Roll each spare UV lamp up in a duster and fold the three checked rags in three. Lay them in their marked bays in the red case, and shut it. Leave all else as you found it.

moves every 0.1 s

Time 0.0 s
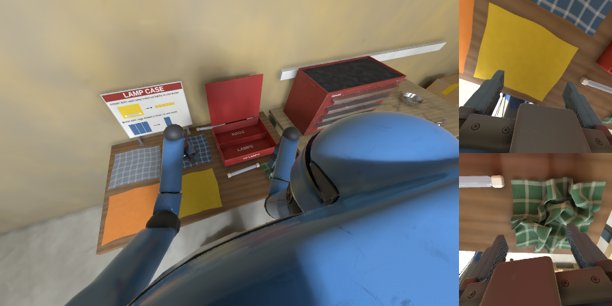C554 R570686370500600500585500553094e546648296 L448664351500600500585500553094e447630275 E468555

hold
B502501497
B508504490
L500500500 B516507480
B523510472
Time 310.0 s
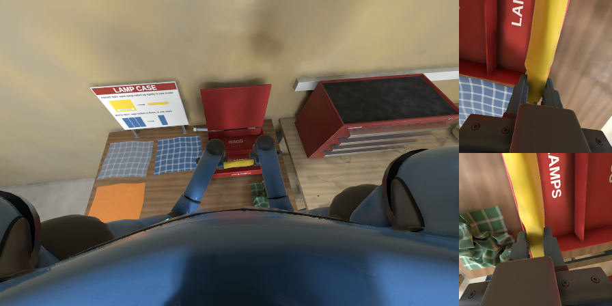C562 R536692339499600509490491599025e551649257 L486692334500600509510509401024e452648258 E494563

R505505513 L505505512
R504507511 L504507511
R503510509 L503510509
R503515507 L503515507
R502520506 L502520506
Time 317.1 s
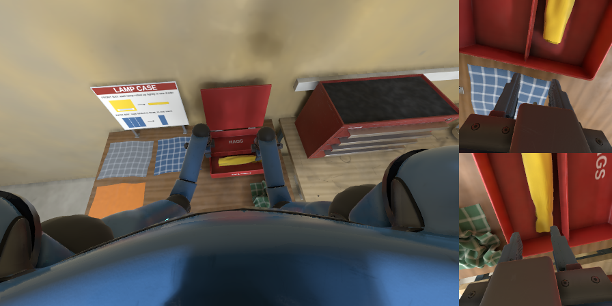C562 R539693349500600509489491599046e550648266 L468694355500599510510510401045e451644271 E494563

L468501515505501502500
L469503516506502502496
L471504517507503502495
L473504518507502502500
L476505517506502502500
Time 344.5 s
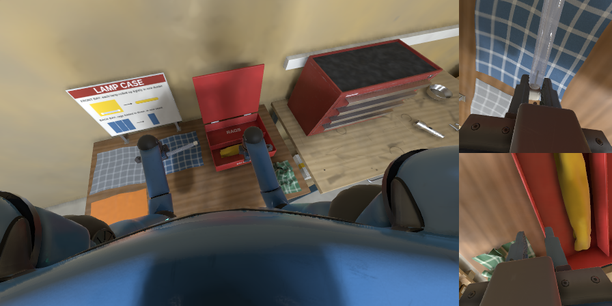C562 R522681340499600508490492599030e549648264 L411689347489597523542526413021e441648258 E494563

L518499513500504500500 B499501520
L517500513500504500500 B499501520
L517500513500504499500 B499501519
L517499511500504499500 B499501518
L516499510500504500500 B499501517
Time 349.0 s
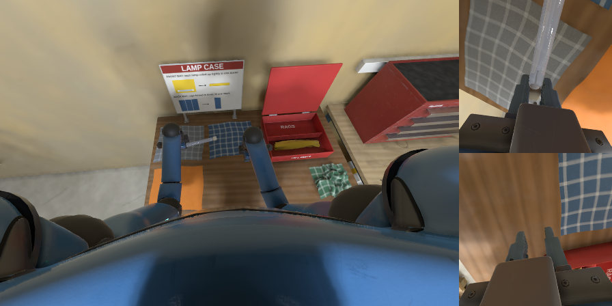C562 R522681340499600508490492599030e549648264 L434689362493597525526526407021e443645269 E494563

hold
hold
hold
hold
R491500498 L495500497499501500500
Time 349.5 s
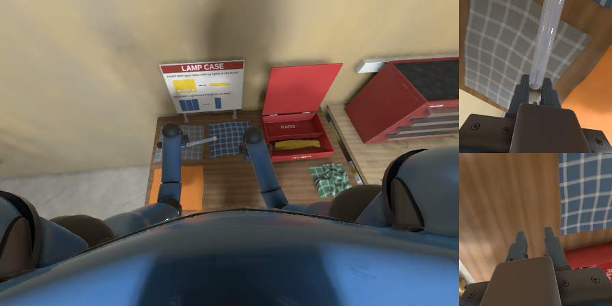C562 R521681340499600508490492599030e548648264 L434689362493597525526526407021e443645269 E494563

R480500496499500500500 L489500494498501499500
R474500495 L486501492498501499500
R472500495499500500500 L485501491498502499500
R470501495498500500500 L485502490497502499500
R467502495 L484503490497502500500
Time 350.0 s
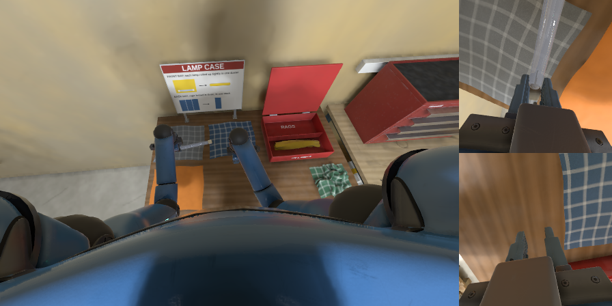C562 R506681338499600506490494599030e545648268 L426690357495598520523521405021e441646268 E494563

R465503495499500500500 L483504490496503500500
R464504494498500500500 L482505489496503499500
R463504494498500500500 L482506489496503499500
R462505495498500500500 L483507489496503499500
R463506495498500500500 L483507490496503499500
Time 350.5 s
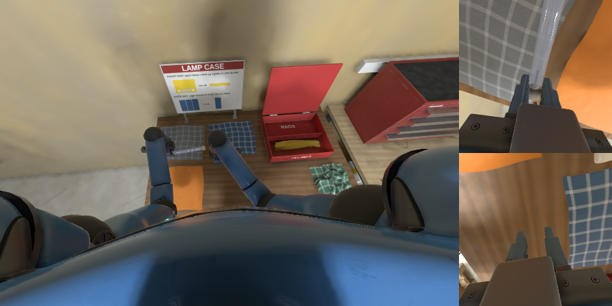C562 R486684335500600503490497599030e537646273 L417694352498599513518513402021e439646267 E494563

R464506496498500501500 L484508490496503499500
R464507496498500501500 L485508491496502500500
R465507496 L485508491496502500500
R466509497499500500500 L486509492497503499500
R468512499 L487511492497503499500
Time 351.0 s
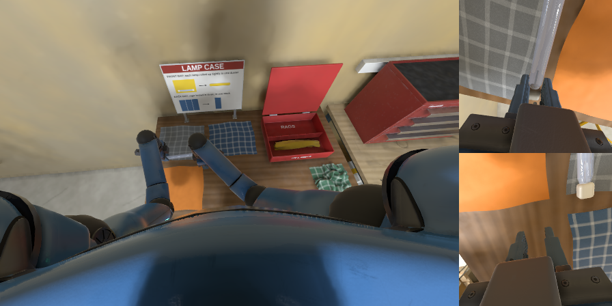C562 R466689333501600500490500599030e526642279 L408699347500600506513506401021e436645268 E494563

R470514500 L488512493497502500500
R472516502 L490513493497502500500
R475517503 L492513494498502500500
R478517503 L493513495498502500500
R481515502 L494511496
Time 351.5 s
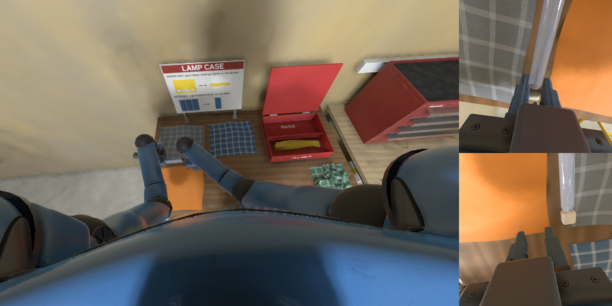C562 R452698334501600500490500599030e515636284 L403706343500600501509501400021e434645269 E494563

R485512502 L495509497498501500500
R491507501 L497505498
hold
hold
hold
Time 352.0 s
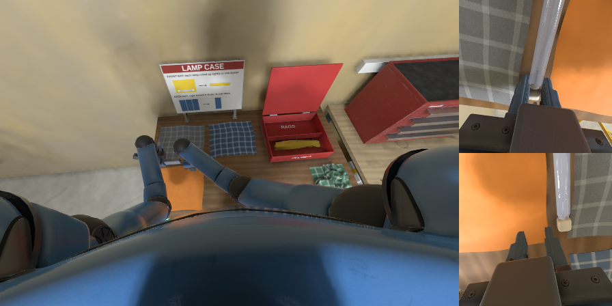C562 R449701334500600500490500599030e512633286 L402708343500600500508500400021e434645270 E494563

hold
L500500500
L500501500
L500503500
L500504500
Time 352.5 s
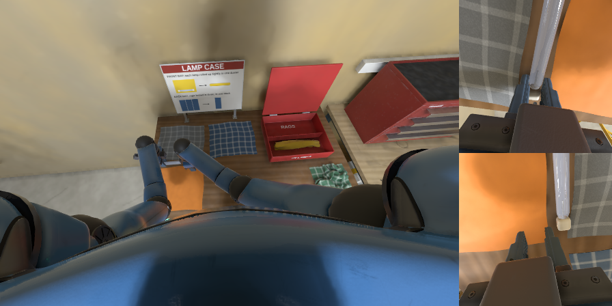C562 R449701334500600500490500599030e512633286 L402709343500600500508500400021e434644270 E494563

L500504500
L501504500
L500499500
hold
hold
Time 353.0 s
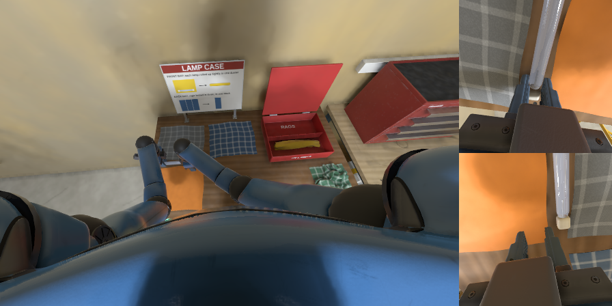C562 R449701334500600500490500599030e512633286 L402709343500600500508500400021e434644270 E494563

hold
hold
hold
L500500500500500500510
L500500500500500500509
hold
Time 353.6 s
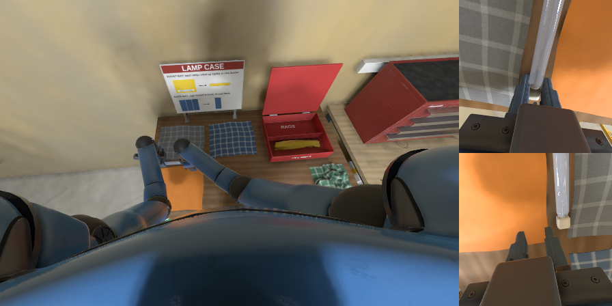C562 R449701334500600500490500599030e512633286 L402709343499600500508500400021e434644270 E494563

hold
hold
hold
hold
hold
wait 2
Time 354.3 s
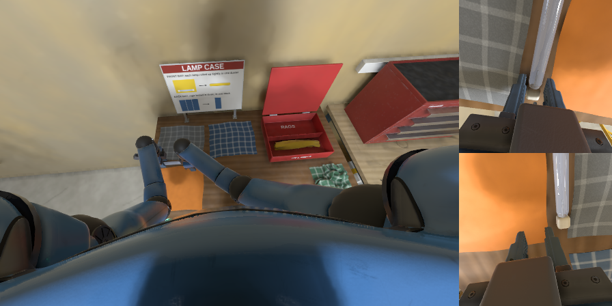C562 R449701334500600500490500599030e512633286 L402709343500600500508500400030e434644270 E494563

hold
hold
R500501500 L500495500
R500503500 L500490499
R500504500 L500488499
R500505500 L500489498
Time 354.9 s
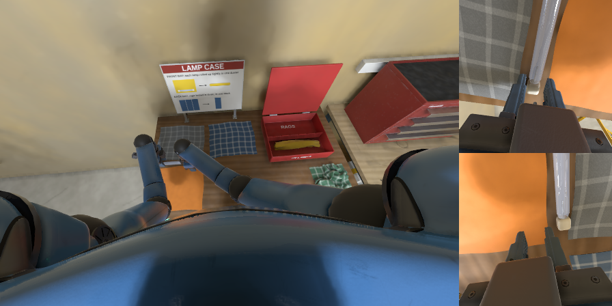C562 R449703335500600500490500599030e511633286 L402705343500600500508500400030e434645269 E494563

R500506500 L498491493
R500506500 L495493488501499499500
R500506500 L494495484
R500506499 L495498481
R500506500 L496503481
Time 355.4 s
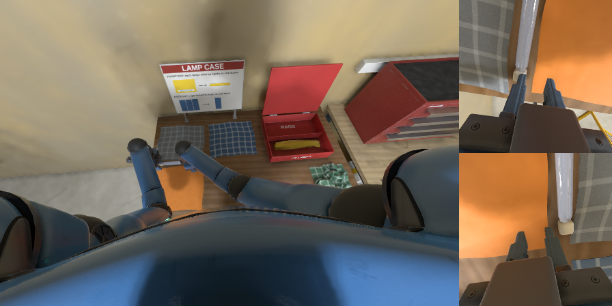C562 R449706335500600500490500599030e511633287 L399703335501600501509501400030e435646264 E494563

R500506500 L498507484
R500506500 L498509490
R499505500 L499511496
R500504500 L500512499
R500503500 L500510500
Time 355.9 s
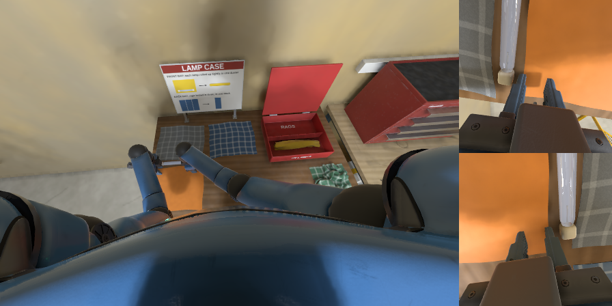C562 R449709334500600500490500599030e510632287 L399709331501600501509501400030e436647260 E494563

R500502500 L500506500
hold
hold
hold
R500501500 L501501500
R500504500 L501504500
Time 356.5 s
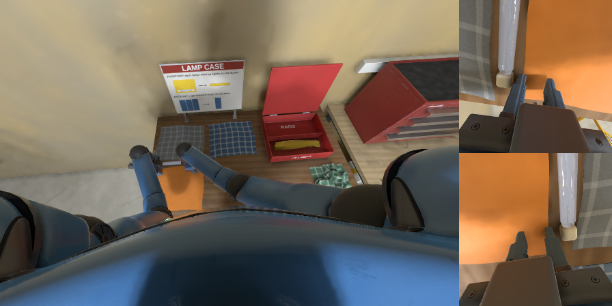C562 R448710335500600500490500599030e510632287 L399710331500600501509501400030e436647260 E494563

R500504499 L500507499
R501503499 L500507499
R501503499 L500506499
L500505499
L500504499
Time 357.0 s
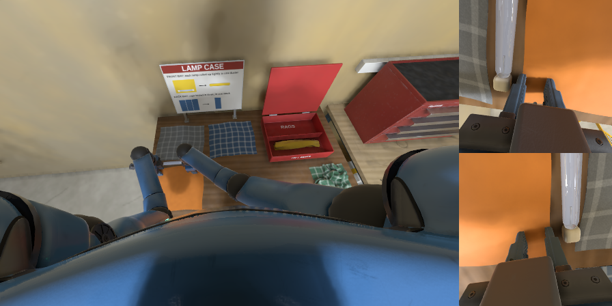C562 R448712335500600500490500599030e509632288 L398712331500600501509501400030e435647261 E494563

L500503500
R499501501
R499502500
hold
hold
R500501500
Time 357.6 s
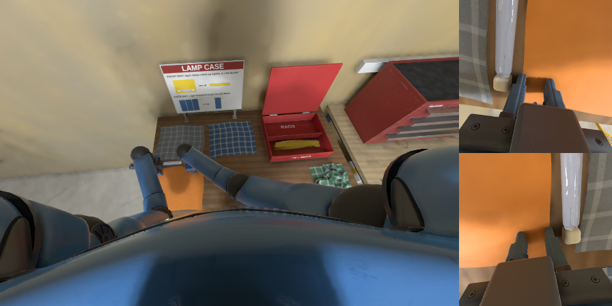C562 R448712334500600500490500599030e509631288 L398712331500600501509501400030e436647261 E494563

hold
hold
R500501500500500500490 L500502499500500500490
R500501501500500500490 L500503499500500500490
R500502500500500500490 L500503500500500500490
R500502500
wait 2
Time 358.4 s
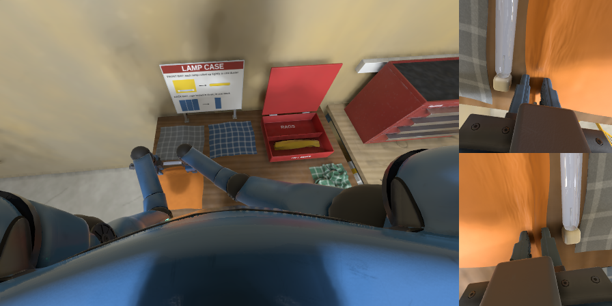C562 R448712335500600500490499599020e509631288 L398712331500600501509501400020e436647261 E494563

R500502500499500500492 L500502500500500500491
hold
R501502500500500500503 L500503499500500500503
hold
R500502500500500499496 L500503499500500500496
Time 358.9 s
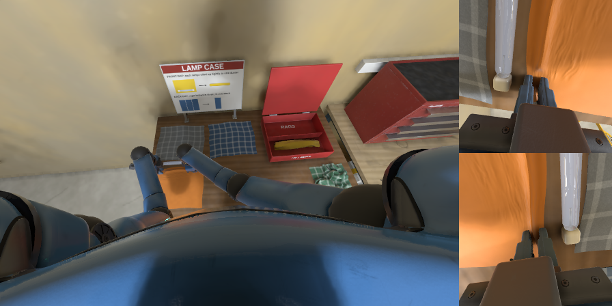C562 R448712335500600500490500599015e509632288 L398712331500600501509501400013e436647261 E494563

hold
L500503500
hold
R501502500499500500503
L500503499499500500503
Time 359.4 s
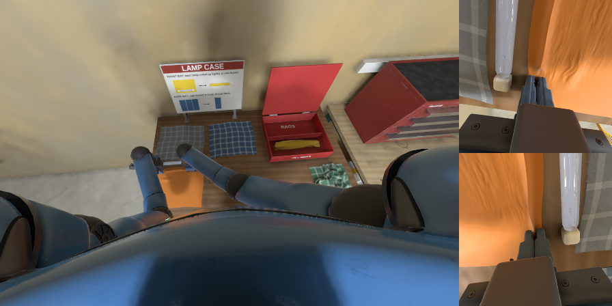C562 R448712335500600500490500599006e509631288 L398712331500600501509501400006e436647261 E494563

R501503500500500500495 L500503499499500499495
hold
L500502500500500500500
L500503500
hold
